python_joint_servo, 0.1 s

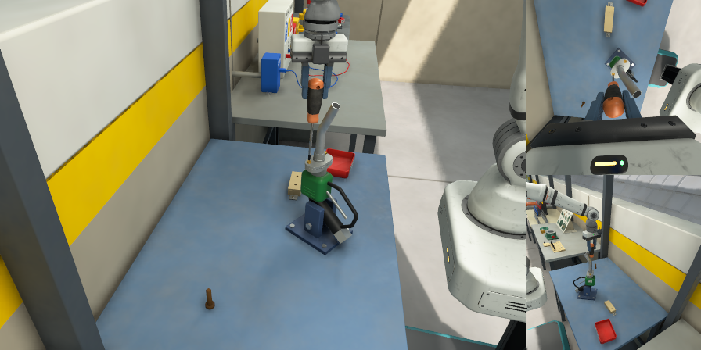R joints 5 6 107 0 67 69, 494 -35 403, 0 0 -100, -96 -28 0, 33. Torso joints 511. Base. Camera 383 816 744, 22 -81 -55, -97 -26 0
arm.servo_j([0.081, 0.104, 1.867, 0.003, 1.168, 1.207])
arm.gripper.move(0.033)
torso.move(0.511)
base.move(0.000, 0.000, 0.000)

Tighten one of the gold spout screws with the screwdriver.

arm.servo_j([0.080, 0.108, 1.863, 0.004, 1.170, 0.666])
arm.gripper.move(0.023)
